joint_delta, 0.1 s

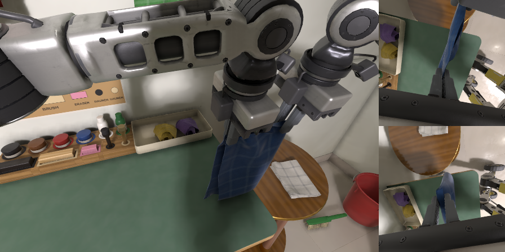R joints 123 67 -107 119 99 -86 -48, 404 -268 1032, 22 4 -98, -96 -16 -22, 13. L joints 103 -10 -83 82 89 -94 12, 384 -143 1032, 23 -4 -97, -96 -18 -21, 3. Torso joints 378. Base. Head -10 37. Camera 126 -15 1266, 79 -14 -60, -17 -99 0

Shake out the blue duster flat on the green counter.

R500500500500500500500497 L499501500501500501495502 E500500
